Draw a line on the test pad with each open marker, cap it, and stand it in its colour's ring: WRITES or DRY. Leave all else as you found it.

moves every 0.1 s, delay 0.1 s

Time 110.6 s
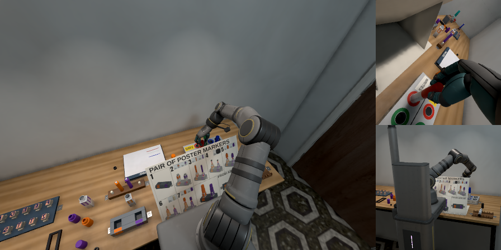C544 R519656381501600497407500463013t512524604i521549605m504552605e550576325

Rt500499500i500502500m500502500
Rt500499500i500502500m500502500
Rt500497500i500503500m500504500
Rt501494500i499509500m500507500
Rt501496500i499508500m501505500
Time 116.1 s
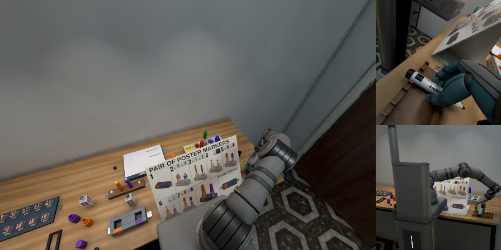C544 R594683348516595473407506463020t513522605i520555606m505555606e576597316

Rt500506500i500494500m500494500
Rt500501500i500498500m500498500
Rt500505498i499497498m500498498
Rt501509497i499495498m500496497
Rt501512496i499494498m499495497
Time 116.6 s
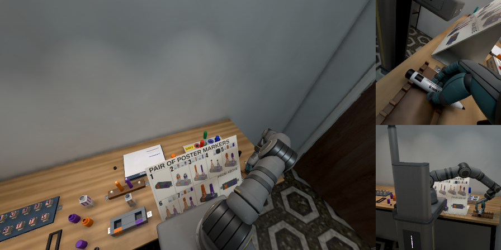C544 R594683348516595473407506463016t513524605i520553605m506552605e576597316

R500498501
R500495501t501511497i499494498m499495498
R499490501i499493498m500495498
R498486501
R492479505500501501500
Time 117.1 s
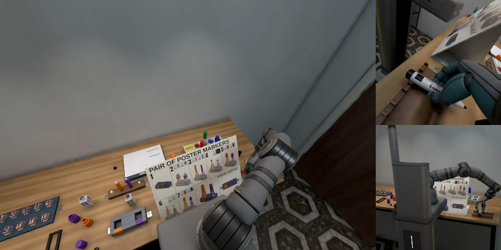C544 R594680349516595473407506463015t513525604i521552605m505552605e576595315

R486473510500503502500
R475466518499506503500
R467461523499508504500
R460458529499510505500
R456456531498511505500
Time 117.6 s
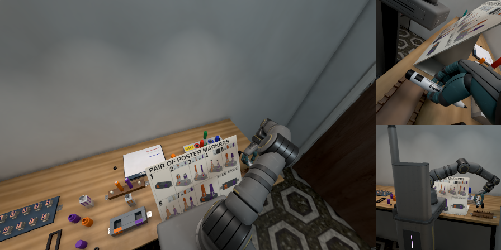C544 R584667355511595471405502470014t513525604i521552605m505552605e573590316

R452457531497512506500
R449459529496513506500
R445463525495514506500
R442467521493515506500
R438472516491517505500
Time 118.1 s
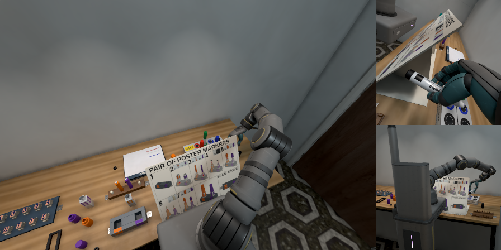C544 R554649373495593465401492493014t513525604i521552605m505552605e560584324

R435477512489518505500
R433484508486518505500
R432491505485519505500
R430499501483519504500
R430504498482520503500
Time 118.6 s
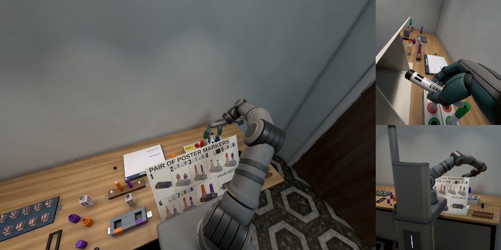C544 R527642376479585452403487519014t513525604i521552605m505552605e554580324

R430510496480519501500
R431515496479519500500
R431519496479519499500
R432522497479519499500
R432524498479518498500
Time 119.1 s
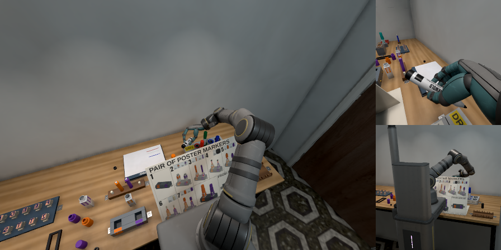C544 R493647374461565435414499551014t512525604i521552605m505552605e545578328

R433526500479518497500
R433527503479518496500
R434528505479518496500
R436529507479517495500
R440529507481516495500
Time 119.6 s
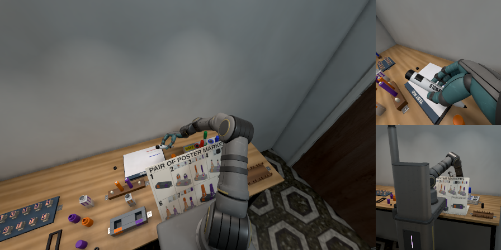C544 R463658375446545429431524568014t512525604i521552605m505552605e534585335

R450528506484513496500
R461525505488511497500
R477520504493507498500
R488514502497504499500
hold
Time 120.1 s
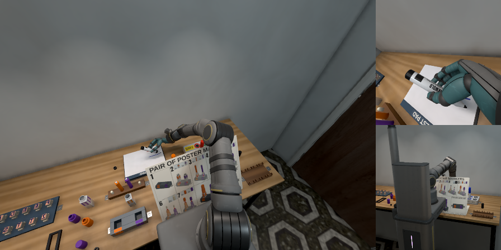C544 R447668377437535430442539572014t512525604i521552605m505552605e525594339

hold
R500500500
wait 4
R502500500
hold
hold
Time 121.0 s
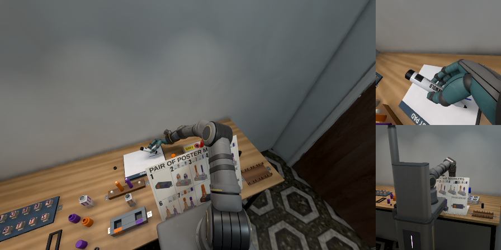C544 R446669377437535431443539572014t512525604i521552605m505552605e525594339

hold
hold
R500503499
R499507499
R499512498
R499514498
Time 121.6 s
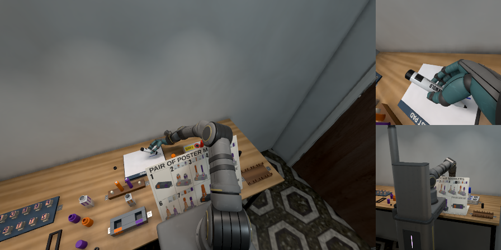C544 R446670377437535431442539572014t512525604i521552605m505552605e525595340

R496513497
R492509496
R486505494
R482502493t502511497i498493498m500496499
R479500492t502509498m500497500
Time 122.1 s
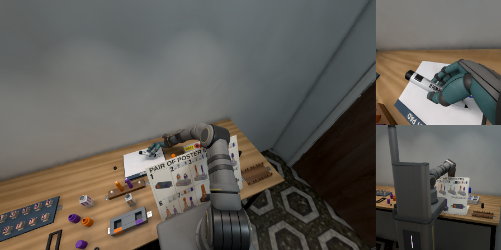C544 R443675375437535431442539572014t513525604i521552605m505552605e523599340

R478500492t502508498i498494498m500498500
R478500491i499494498
R479500491
R479500491t501508498
R479499492
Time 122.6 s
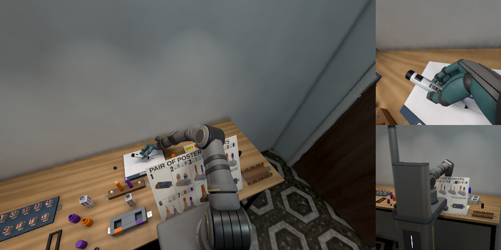C544 R433675371437535431442539572015t513525604i520553605m505552606e518599340

R482495494
R485489495
R492481497
R496475498
R500476500
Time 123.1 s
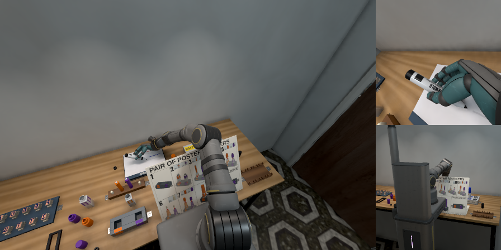C544 R427671369437535431443539572015t513525604i520553605m505552606e516598340

R501481500
R501489500
hold
hold
hold
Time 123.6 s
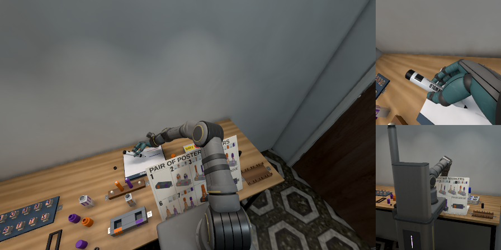C544 R427665369437535431443539572015t513525604i520553605m505552606e516592338

R503495504502500498500
R507489509505501496500
R513479516511502492500
R519471523516502488500
R525462530521503484500
R529456534524503482500
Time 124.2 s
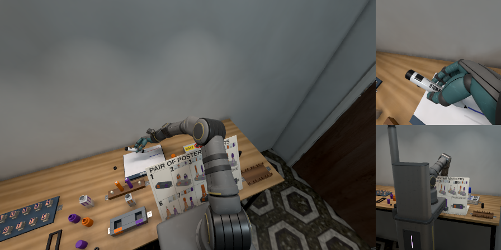C544 R432658375440551438448534578015t513525604i520553605m505552606e516581333

R531453537525504481500
R531452537526503480500t501509498m500497499
R531453537526503480500t501510497i499493498m500496498
R532454536527503481500t501511497
R533456534527502482500
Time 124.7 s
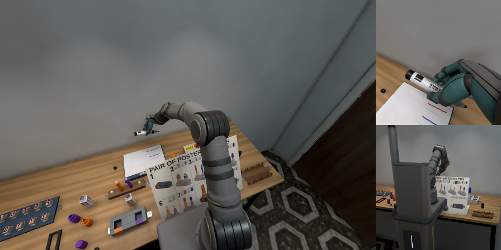C544 R445639392458585468460514590014t512525604i520552605m506552605e513565320

R534459531528501482500
R535463528528500482500
R536465526529499483500
R537467526529499483500
R538468525529498483500t501507498i499495498m500497499
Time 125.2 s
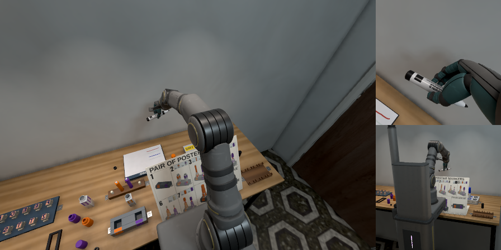C544 R462622406483598508460485591014t512525604i520552605m506552605e512558310

R538470524528498483500
R538472523528496484500
R540476521528495484500i499495499
R542480519527493484500
R543485516527491484500
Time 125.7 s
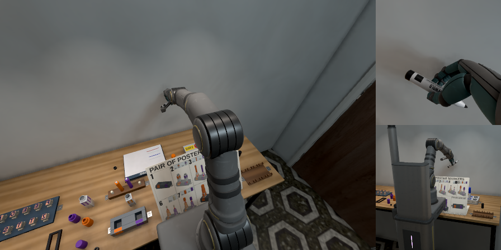C544 R479609418504587549449460576015t512525604i520552605m506552605e517554305

R544488514527489484500
R544490512527488484500
R543492511526487484500
R544496509524486485500t502508498m499497499
R545503507523484485500e522508511
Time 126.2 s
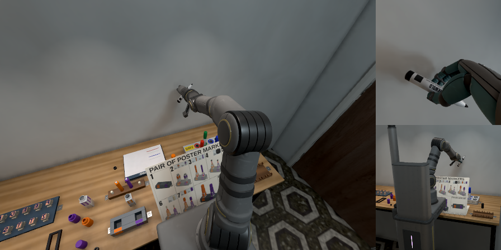C544 R498603425511558581427450546015t512525604i520552605m506552605e531555307

R546511503521482484500e523512514
R546518499519479483500
R546524496517477483500
R546528494515476484500t501509498i499494498
R545533491512476484500t501510498m500497499
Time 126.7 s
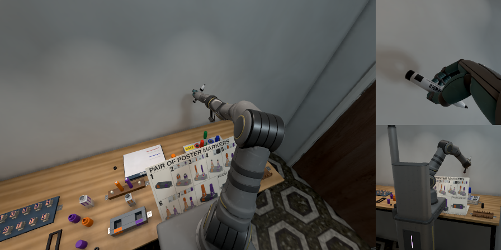C544 R518609426495529595408462507015t513525604i520552605m505552605e543563314

R543538489510476485500t501511497i499493498m500496498
R539546484506476486500t501509498i500494499m500497499
R535553481503476487500
R532558478499477487500t501507498i499495498m500498499
R530561477497477487500
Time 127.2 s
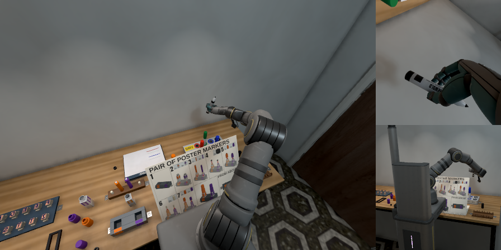C544 R535628419466522591406484469015t512525604i521552606m505552605e554579324

R529562477496478488500t501509498i499494498m500497499
R527561478496479489500t502510497
R522554481497483491500t501509498
R516544485498487493500m500496498
R510531491499492495500t502509498
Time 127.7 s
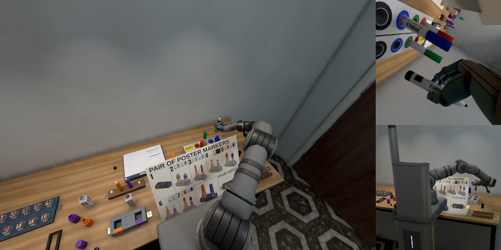C544 R546654409444534576419496442015t512525604i521552606m505552606e559600331

R505519496499496497500
R502509499t502508498i499495498m500498499
hold
Rt501508498
hold
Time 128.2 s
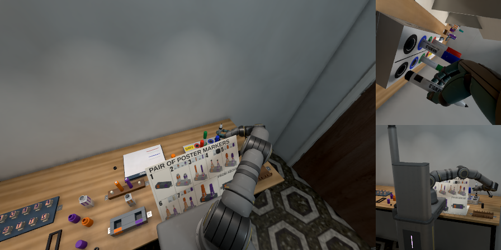C544 R548661407441537572422498437015t513525604i521552605m506552605e559605331

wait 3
R499500500
hold
hold
R499499501
hold
hold
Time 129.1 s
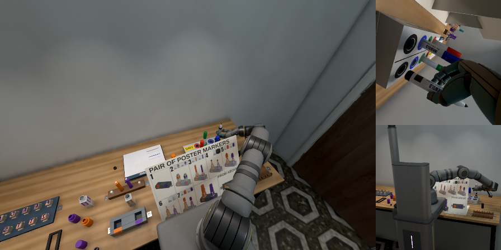C544 R548661407442537572422498438015t513525604i521552605m506552605e559605332

R500501500
R500503499499500500500
R500506499498500500500
R500508499
R500510500
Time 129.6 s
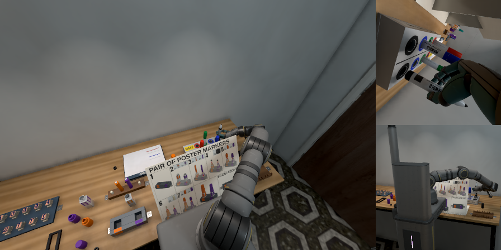C544 R548663407441538572422497438015t513525604i521552605m506552605e559606332

R500511500499500501500
R500512500
R499514500
R500515500
R499517500
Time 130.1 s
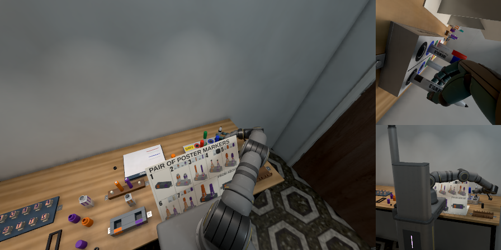C544 R548668407441538571422496438015t513525604i521552605m506552605e559611332

R500514500
R499510500
R500505500
hold
hold
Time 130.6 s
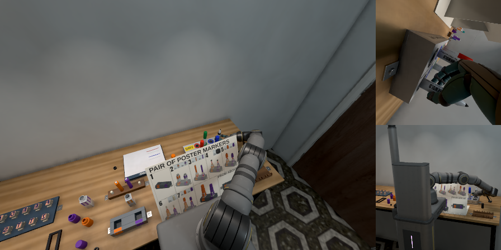C544 R548673407441538571422496438015t512525604i521552605m506552605e559616332

hold
Rt502506498i499496499
Rt501502500i500499500m500499500
Rt500499500i500501500m500501500
Rt500499500i500501500m500502500
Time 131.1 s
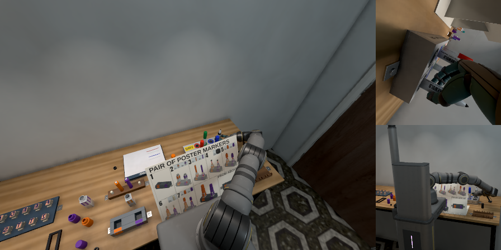C544 R548673407441538571422496438016t513524604i521553605m506552605e559617332

Rt500498500i500502500m500502500
Rt500498500i500503500m500503500
Rt500495500i500506500m500507500
Rt500495500i500506500m500507500
hold
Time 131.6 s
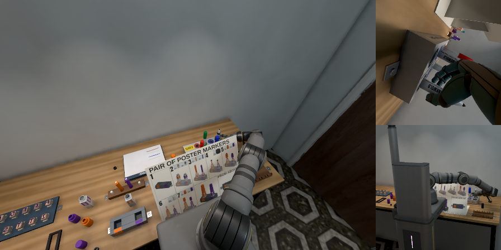C544 R548673407441538571422496438027t513519605i521559605m506559605e559616332

Ri499503500
hold
hold
hold
R501499499
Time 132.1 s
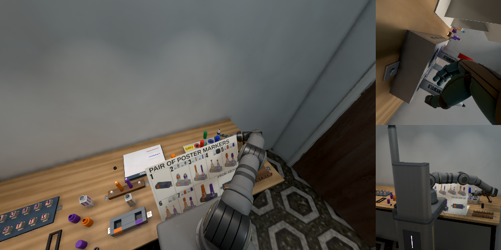C544 R548673407441538571422496438031t513517605i520562605m506561605e559616332

R503497497
R506493493499500499500
R510490489497501498500
R516488485493502496500
R522488482488504494500e507470493
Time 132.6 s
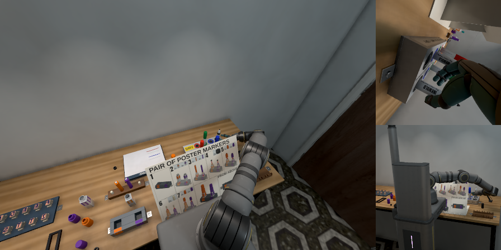C544 R551670403443542571421496439031t513517605i520562605m506561605e560610331

R525489481481506492500
R525491482476508489500
R522493484473509487500
R519495486472509486500
R516496488472509485500
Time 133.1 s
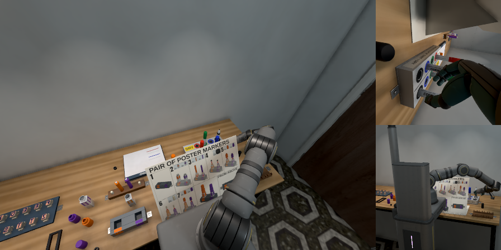C544 R567667390459572556414490450031t513517605i520562605m506561605e565597324

R515498489471509485500
R516499488472509485500
R517501487472509485500
R520502486473509484500
R520504486474509485500
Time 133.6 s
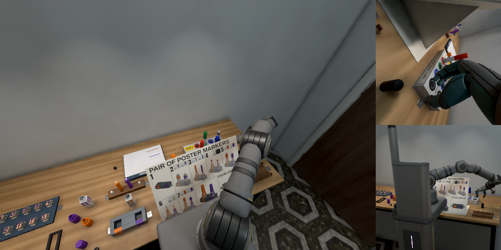C544 R570668389483595528406493466031t513517605i520562605m506561605e556596332

R518506487478507487500
R515509489483505490500
R510509493490503494500
R506508496495502497500
R502505498498501499500
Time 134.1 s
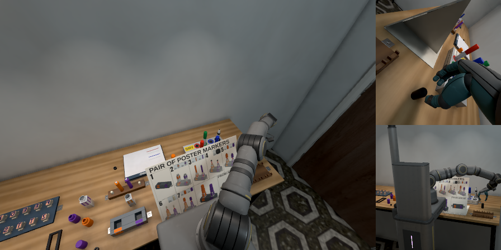C544 R577672383500600501403500476031t513517605i520562605m506561605e555604333

hold
hold
hold
R500503501
R500506501
R500512501
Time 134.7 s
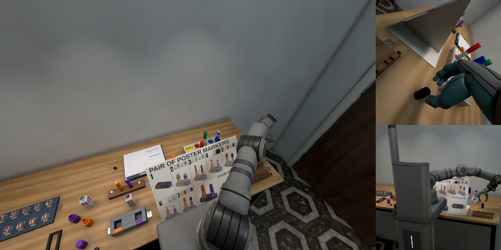C544 R578674383500600500403500476031t513517605i520562605m506561605e556605334

R499516500
R499519500
R499517500
R500514500
R500509500
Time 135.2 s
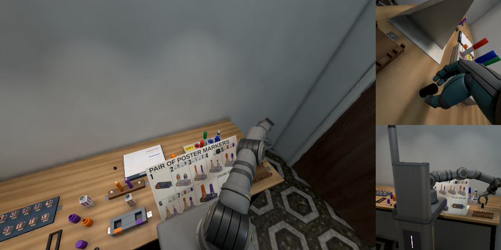C544 R577681383500600500403500476031t513517605i520562605m506561605e556610334

R500505500
hold
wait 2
Rt500504500i500497500m499497500
Rt500506500i500495500m499495500
Ri500495500m500495500
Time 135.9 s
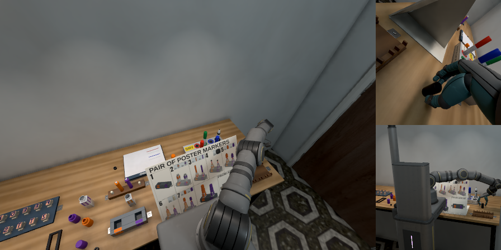C544 R578682383500600500403500476029t513519605i520561605m505560605e557612334

Rt500505500i500495500m500495500
Rt500504500i500495500m500495500
Rt500504500i500495500m500495500
Rt500504500i500494500m500495500
Rt500501500i500499500m500499500
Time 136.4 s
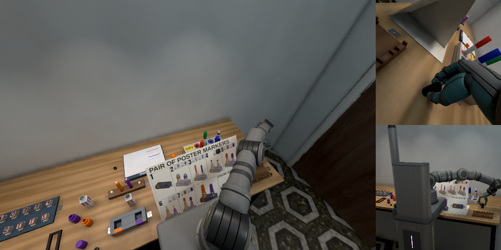C544 R578682383500600500403500476016t513524605i520553606m505553606e557612334

Rt501508497i500497498m500497498
Rt502516494i499494497m500494496
Rt502520493i499491497m499491496
R500497500
R499493501t501517494
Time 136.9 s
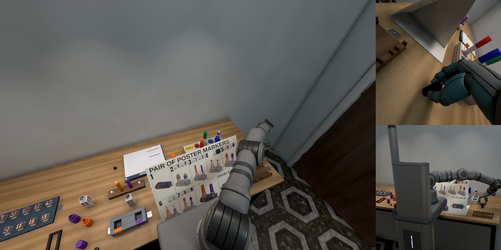C544 R578682383500600500403500476013t513527604i520553605m505552605e557611334

R498487502
R496481504500501500500
R490472509500502500500
R483466515500503500500
R474459523500505500500
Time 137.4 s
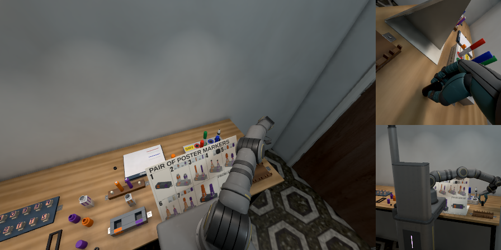C544 R576674385500600500403500478012t513527604i521552605m504552605e554605334

R466456529500508501500
R461453533500511501500
R458453534500513500500
R458455533500514500500i498490496
R459459530500515500500
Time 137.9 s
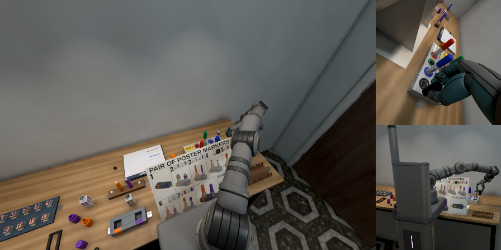C544 R560655398500600500400500492012t513527604i521552605m504552605e547598336

R466468525500514500500
R474478519500512500500
R484490512
R492498506500504501500
hold
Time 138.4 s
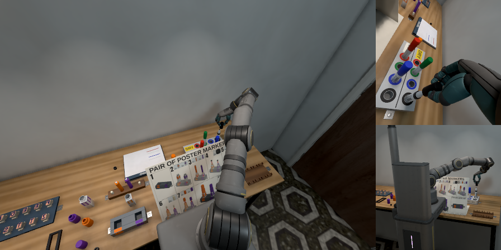C544 R548644407501600500400501509012t512527604i521552605m504552605e543594337

R499501501
hold
hold
hold
R501503499
R501505499501500500500
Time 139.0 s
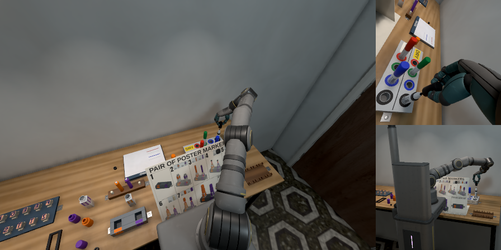C544 R547645408500600500401500510012t512527604i521552605m504552605e542595337

R501510499e503497499
R501513499501500501500e503500499
R501516499t503517494i498491497
R501517499
R500517500
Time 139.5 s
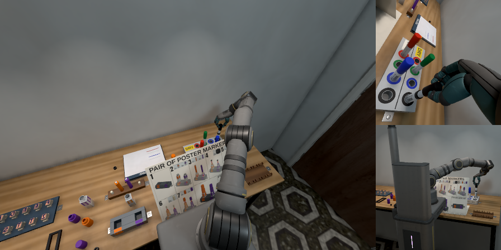C544 R548650407499600501401499510012t513527604i520552605m504552605e543595337

R500516500
R500514500
R500512500
R500512500
R500511500
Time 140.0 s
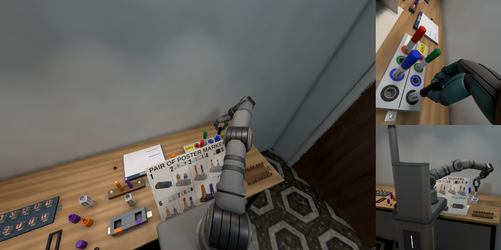C544 R548656407499600501401499510012t513527604i520552605m504552605e543596337

R500512500
R500512500
R501509500
R501504500
R501497500
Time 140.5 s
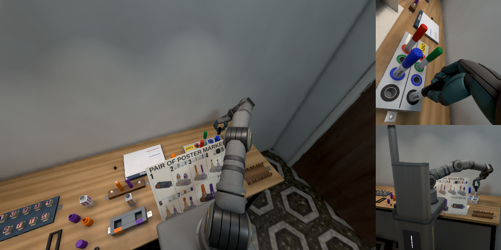C544 R552656402499600502400499509012t513527604i520552605m504551605e549596332

R500492500
R500490500
R500489500
R500492500
hold
